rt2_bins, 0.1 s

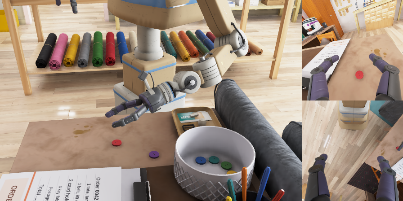R 347 2 318, 0 0 -100, 0 100 0, 126, tips 0 -74 146, 0 74 147. L 405 401 86, 94 -20 -29, -28 -93 -26, 78, tips 0 51 147, 0 -44 147. Camera 727 1023 538, -51 -70 -49, -81 59 0

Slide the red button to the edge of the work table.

0 128 128 128 128 128 128 0 128 128 128 128 128 128 129 129 123 123 132 138 132 128 126 128 128 131 128
